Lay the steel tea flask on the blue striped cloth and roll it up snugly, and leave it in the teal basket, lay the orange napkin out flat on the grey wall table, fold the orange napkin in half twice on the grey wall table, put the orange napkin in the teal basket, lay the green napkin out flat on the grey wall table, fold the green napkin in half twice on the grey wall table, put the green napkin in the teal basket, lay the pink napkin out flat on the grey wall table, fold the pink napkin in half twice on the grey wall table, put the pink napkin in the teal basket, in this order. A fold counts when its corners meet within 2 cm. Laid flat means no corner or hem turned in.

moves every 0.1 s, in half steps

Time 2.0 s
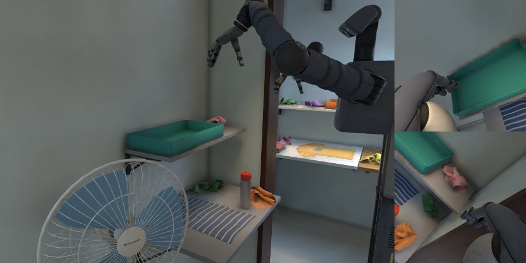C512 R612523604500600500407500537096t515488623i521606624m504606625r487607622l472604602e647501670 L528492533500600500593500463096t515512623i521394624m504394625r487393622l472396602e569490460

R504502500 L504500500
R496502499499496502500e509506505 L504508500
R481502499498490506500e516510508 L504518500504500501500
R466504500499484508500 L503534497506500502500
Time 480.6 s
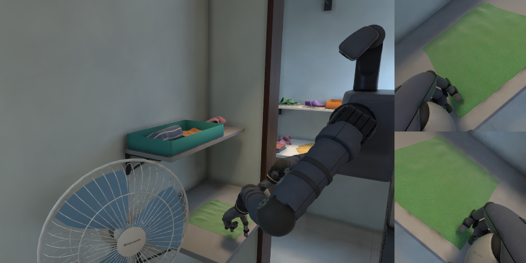C512 R573656560503598480408511537034t515513624i515580625m506543574r490540566l478539560e667600597 L541656509520598505572489431034t515486624i515419625m506456574r490460566l478461559e549586411

L500512500
R500502500
L500500500
hold
R500500500
hold
R500502500
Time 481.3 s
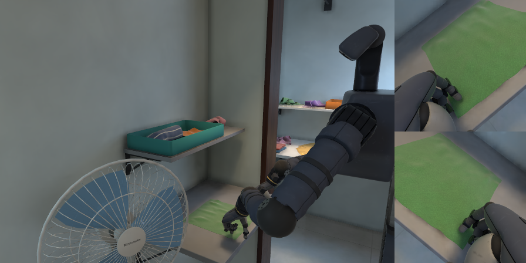C512 R573657560503598480408511537034t515513624i515580625m506543574r490540566l478539560e667601596 L541657509520598505572489431034t515486624i515419625m506456574r490460566l478461559e549587411

R500504500 L500504500
R500506500 L500506500
R500506500 L500506500
R500506500 L500506500
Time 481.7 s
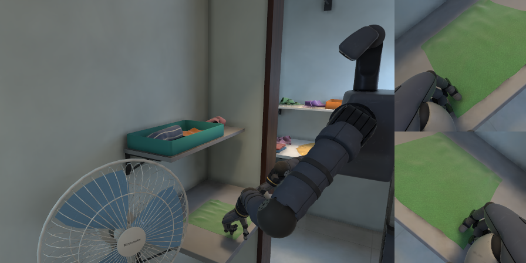C512 R573659560503598480408511537034t515513624i515580625m506543574r490540566l478539560e667601596 L541658509520598505572489431034t515486624i515419625m506456574r490460566l478461559e549587412

R500506500 L500506500
R500506500 L500504500
L500502500
hold
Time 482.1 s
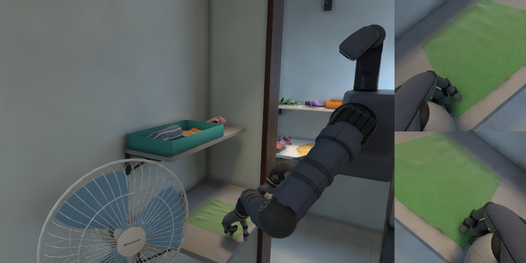C512 R572659560503598480408510537033t515513624i515579625m506543574r490540566l478539560e667601595 L541659509519598505572490431034t515486624i515419625m506456574r490460566l478461559e550587412

hold
Ri500501500 L500502500i501501500
R503506499 L500504500
L502506501
hold
R503506497i501501500 L505506498
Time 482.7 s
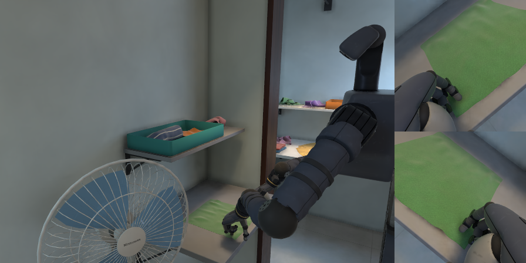C512 R573659560502598480408510537034t515513624i515580625m506543574r490540566l478539560e667601595 L541659510519598506572490431034t515487624i515420625m506456574r490460566l478461559e550588412

R509508493 L509506493
R514508491 L514506491
R517506489 L515504489i500501500
R517506489i500499501 L515506489
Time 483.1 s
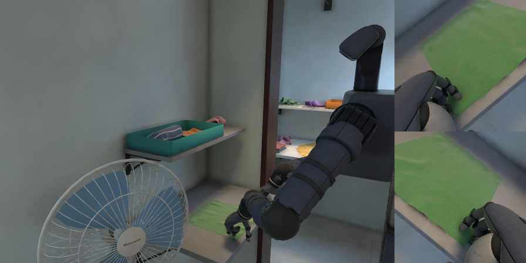C512 R575659558502598480408509537035t515513624i516582625m506543574r490540566l478539560e669601595 L543659508519598506572490431034t515487624i515419625m506456574r490460566l478461559e551588410

R517506489i500498501 L515506489
R519506490 L515506489i499502500
R519508490i500496500 L515506489
R517508489i500496500 L515506489
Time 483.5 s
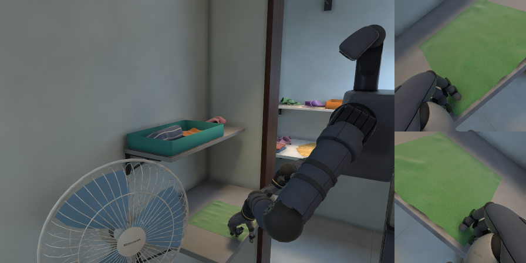C512 R578659556502598480407509537035t515513624i515582626m506543574r490540566l478539560e671602594 L546659506519598506572491431034t515487624i514419625m506456574r490460566l478461559e552588408

R516508491i500496500 L515506489i500503500
R518506492i500496500 L515506489
R519506490 L515506489
R519506490 L515506489
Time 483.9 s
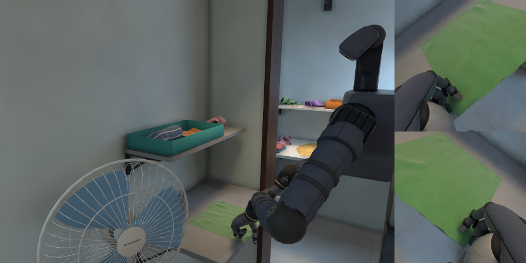C512 R581659554502598480408509537034t515513624i515580626m506543574r490540566l478539560e674602594 L549659504519598506572491431034t515487624i514420625m506456574r490460566l478461559e553588406

R516506491 L515506489i501502500
R516506491 L515506489
R517506489 L515506489
R514506492 L513506490
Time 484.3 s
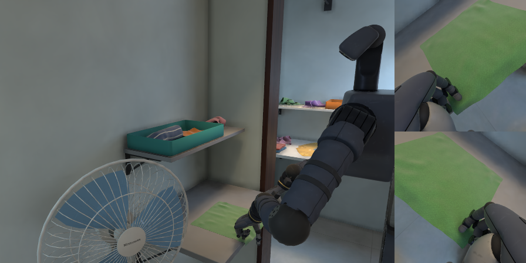C512 R584659552502598480407509537034t515513624i515580626m506543574r490540566l478539560e676602593 L552659502519598506572491431034t515487624i515420625m506456574r490460566l478461559e555587405

R508506497 Li500502501
hold
L503506499
Ri499498500
Li500502500
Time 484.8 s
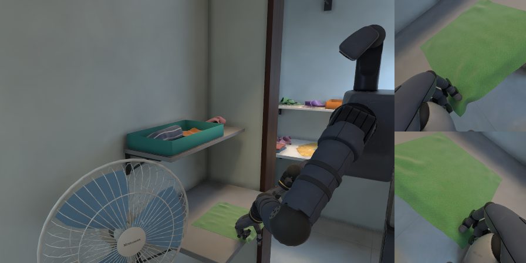C512 R584659552502598480407509537034t515513624i515580626m506543574r490540566l478539560e676602593 L552659502519598506572491431034t515487624i515420626m506456574r490460566l478461559e555587404

R503506497503502503500i499499500 L505506498501500503500
R504504495508504514500i500499500 L509504499509498510500
R505500493509504521500i500501500 L510500502513496516500t500501500i500501500
R501496492508504523500 L509496504516494519500i500500499
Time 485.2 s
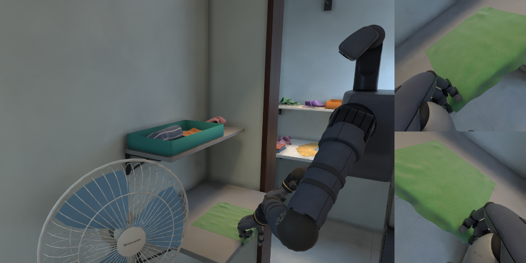C512 R584659551490598485408497539034t515513624i514579626m506543574r490540566l478539560e680603591 L553659503509599514574502432033t515487624i515421626m506456574r490460566l478461559e559589402

R499496491510504523500t500499500i500502500 L509496505518494520500i500498499
R499498491510504523500 L509496505518496520500
R500502496510506525500t500497500i501503500 L505500504519496518500t500502500i500496500
R497508501511506526500t500498500 L497508501518494520500
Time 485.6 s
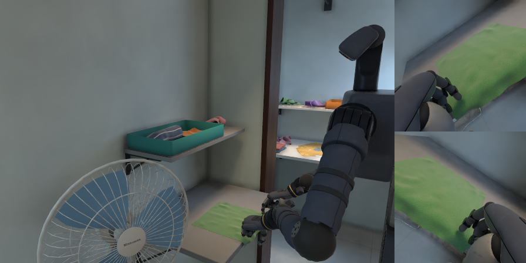C512 R583659550472596494412477542037t515511624i515582626m506543574r490540566l478539560e687606584 L554659504495596528574522437036t515488624i515418625m506456574r490460566l478461559e567593398

R497512503511506526500t500497500i500504500e526508467 L496514500518494520500t500504500i500496500e542520493
R499514504511506526500 L495516502520496521500
R499516504511504526500t500496500i500504500 L493516502520496521500t500504500i500496500
R499516504511504526500i500502500 L496516499518494520500
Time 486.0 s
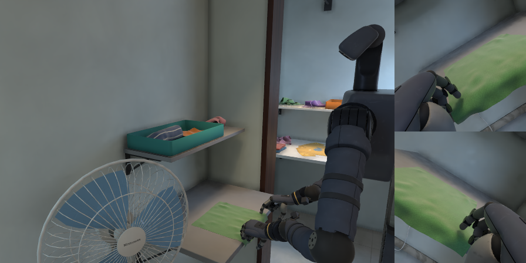C512 R582662551454589503420457542042t515508624i515586626m506543574r490540566l478539560e693608576 L552662505479589541572542444042t515492624i515414625m506456574r490460566l478461559e577598397

R499514504511504526500t500496500i500503500 L496514499519494522500t500504500i500497500
R499514504511506526500 L498514499519496522500i500498500
R499516504511506526500t500496500i500504500 L498514499518496520500t500504500i500497500
R499516504511504526500 L496514500518494520500t500502500
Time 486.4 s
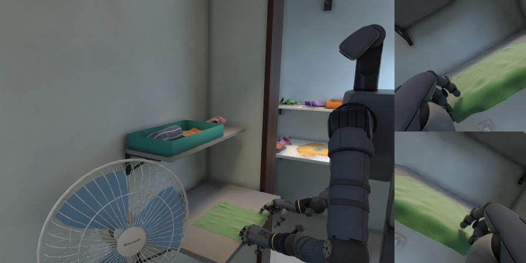C512 R581665553438577512432439540048t515504624i515590626m506543574r490540566l478539560e695610568 L551665505464578551565560454048t515496625i515411625m506456574r490460566l478461559e586603398

R499510502507502520500t500498500 L497512501515496517500
hold
hold
hold
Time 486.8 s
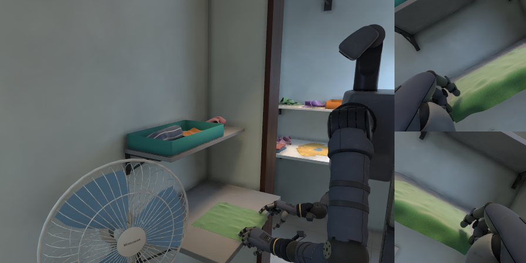C512 R581666553433573514436434539049t515503624i515591626m506543574r490540566l478539560e694611567 L550666505459573554562566458049t515497625i515410625m506456574r490460566l478461559e588604401

R492498505501502503500t500499500 L490498505503500503500t500501500i500499500
R483498511502502505500i500501500 L481496510t500502500i500498500
R480498514502500505500 L478498513503500503500
R482498514502500505500t500498500i500502500 L479498511505500504500i500498500
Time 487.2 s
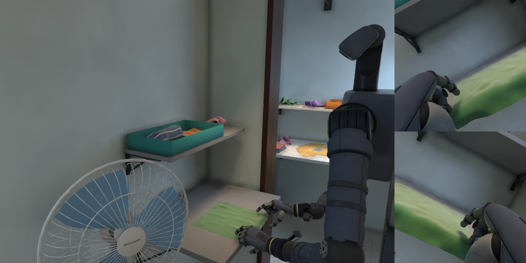C512 R577665555431570516439431539050t515502624i515592626m506543574r490540566l478539560e692612568 L546665507457571556561569460051t515498625i515408625m506456574r490460566l478461559e587605402

R481498516502502505500i500501500 L479498511505498504500t500501500
R480498514502502505500i500501500 L479498511505498504500t500501500
R480498514 L479498511503500503500t500501500
R482498512503500503500t500504500i500497500 L481498510503500503500t500497500i500504500
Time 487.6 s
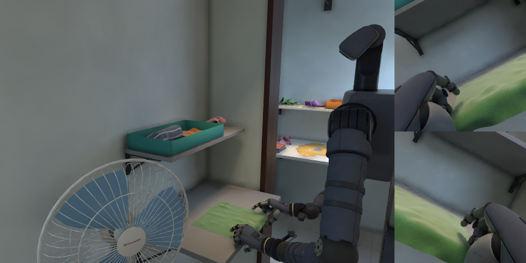C512 R573665558429568517441428538052t515501625i515593626m506543574r490540566l478539560e688613568 L542665510455568558559571462052t515499625i515407625m506456574r490460566l478461559e585606405

R493496506502502505500t500503500i500497500l500500499 L493498502503498503500i500505500
R505494498502502505500t501508501i501493501m500500497r500500497l501500497 L506494496503498503500t500498500
R514494491500500504500t500504500i500496500m500501500r500501500l501500500 L514494491505500504500t500496500i500505500
R517496489500500504500t500507500i500493500m500500501r500500501 L515496489t500492500i500506500
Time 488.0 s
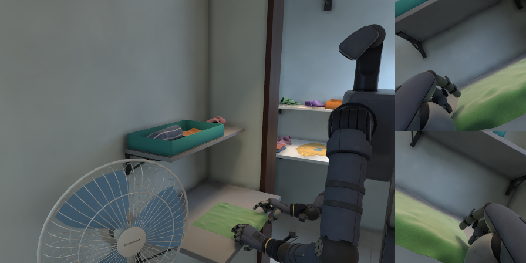C512 R574663558426565519445426538043t515508625i515586626m506544573r490540565l479539559e688613568 L543664509453565560557574465045t515495625i515414625m506456574r490460566l478461559e585607405

R517498489503502503500t500498499i500502499r500500501 L515496489503500503500t500490500i500506500
R517496489503502503500t500505500i500496500m500500499r500500499l500500499 L517494489503498503500t500490500i500506500
R514494491501500503500i500495500m499500500r499500500l499500500 L514496491t500492500i500506500
R511492494t500511500i500489500m500500501r500500501l500500501 L511494494i500508500
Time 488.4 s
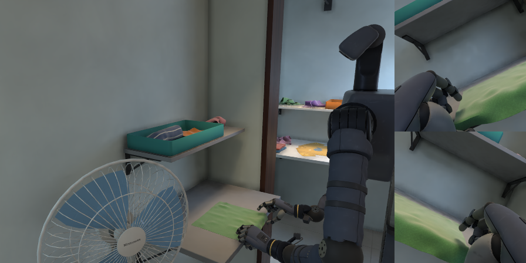C512 R578662556425563520446424537035t515512625i515581626m506544574r490540566l478539559e690613567 L546662507451563560556576466029t515483625i515422625m506456574r490460566l478461559e586606404

R508492495501500503500t500510500i500489500m500500501r500500501l500500501 L510492495501500503500t500497500i500505500
R508492495t500509500i500490500 L508492495503500503500t500497500i500505500
R506492496500500504500t500504500 L503490497503500503500t500496500i500504500
R501488498502500505500t500503500i500495500 L500488500503500503500t500496500i500504500
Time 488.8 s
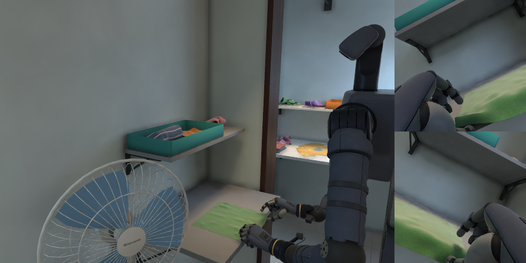C512 R579660555423561521448423536020t515522625i515570626m506544574r490540566l479539560e692612567 L547660506450561561554577468022t515479625i515428625m506457574r490460566l478461559e587605402

R497490501t500504500 L499490502t500495500i500504500
R497492503501502503500t500504499i500494499m500500499r500500499l500500499 L497492501501500503500t500495500i500504500
R497492503t500503500i500498500m500500499 L497492501t500497500i500502500
R497490501t500502500m500500501 L497492503502498501500t501493499i501507499m500500499r500500498l501500499
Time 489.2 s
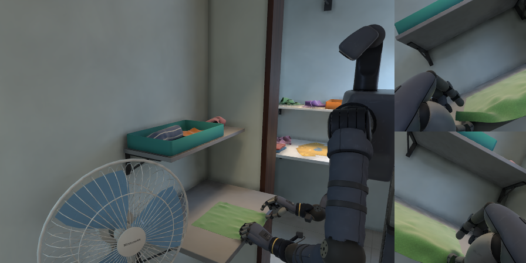C512 R578658555423559522450421536014t515526624i515566626m506543574r490540566l478539559e691612567 L547658506449560562553578469015t515475625i515432625m506457574r490460566l478461559e587605402

R497494501m500500501 Lt500498500i500502500m500500501r499500500l501500500
Rr500500501l501500501 L500498500502500501500t500494499i500505499m500500499r500500499l501500499
Lt499502500i499498500m500500501r500500501l500500501
Lt500502500
hold
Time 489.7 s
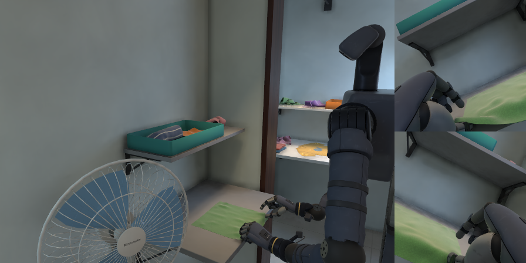C512 R578658555423559522450421536014t515526625i515567626m506543575r490540567l479539560e692612568 L546658506448559562553579470012t515473624i515434625m507457574r490460566l479461559e587605402

hold
hold
R508502497t500498500i500503500 L502500501t500496500i500502500
R514504492499498497500t500497500 Lt500495500i501507501
R514504492t500495500i500505500 L504502500t500495500i500503500
